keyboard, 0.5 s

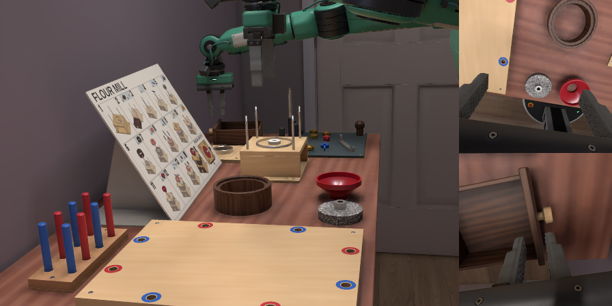R -60 362 1832, 0 100 0, -99 0 13, 24. L 56 155 1119, 0 100 0, 24 0 97, 110. Base. Camera 1253, -1 26 96, 100 6 0

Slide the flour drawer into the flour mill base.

R> a2 f30 s12
